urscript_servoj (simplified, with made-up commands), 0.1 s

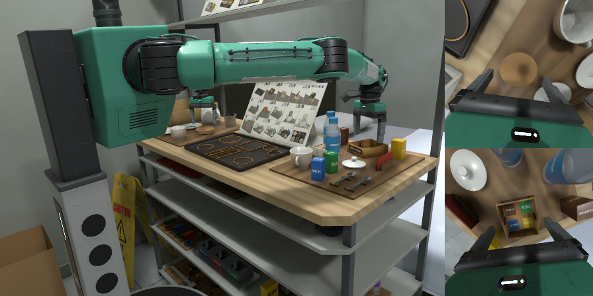R joints 88 33 -105 47 100 -77 36, 778 -384 77, 0 0 -100, 39 92 0, 110. L joints 74 59 -84 98 -100 83 -113, 589 362 71, 0 0 -100, -45 89 0, 110. Torso joints 689. Base. Camera -306 -942 427, 58 76 -30, 78 -63 -8
right: servoj([1.5325, 0.5674, -1.8389, 0.8177, 1.7453, -1.3366, 0.6328])
right: rq_move(0)
left: servoj([1.2924, 1.0214, -1.4726, 1.7103, -1.7382, 1.4448, -1.9778])
left: rq_move(0)
set_torso([0.689])
set_base([0.000, 0.000, 0.0000])

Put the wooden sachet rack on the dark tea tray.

right: servoj([1.5254, 0.5634, -1.8374, 0.8092, 1.7447, -1.3328, 0.6284])
set_base([0.000, 0.000, -0.0001])
